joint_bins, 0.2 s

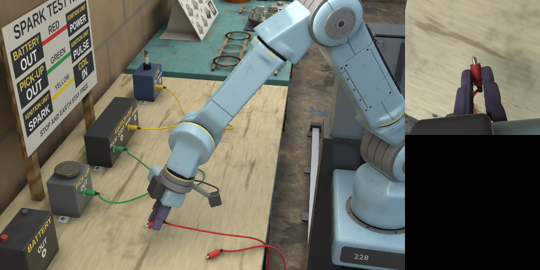R joints 52 29 -12 113 29 17 -40, 331 -472 953, 25 -36 -90, -83 -55 -1, 12. Torso joints 504. Base. Camera 1106 -218 1619, -85 -18 -50, -20 98 -1

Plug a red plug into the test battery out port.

100 146 91 96 111 153 171 0 128 128 128 128
